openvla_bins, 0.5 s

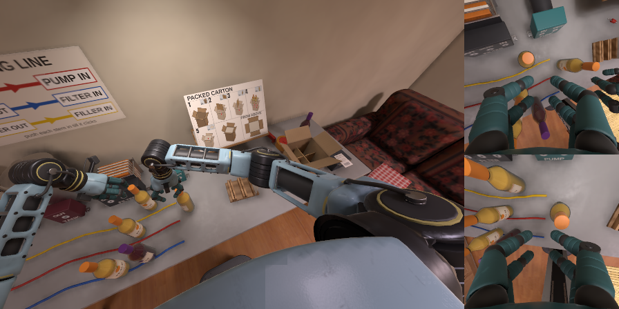R -244 149 594, -16 67 72, 88 -23 41, 26, tips 19 -21 131, 19 21 131, -19 21 131, -19 -21 131. L -411 134 561, 20 41 89, 97 -19 -14, 24, tips 19 20 131, 19 -20 131, -19 -20 131, -19 20 131. Base. Head -23 52. Camera 833, 0 -62 -79

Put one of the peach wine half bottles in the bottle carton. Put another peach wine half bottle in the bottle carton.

128 128 128 128 128 128 59 128 128 128 128 128 128 128 128 128 128 128 128 117 132 139 93 109 108 54 128 128 128 128 128 128 128 128 128 128 128 128 128 128 128 128 128
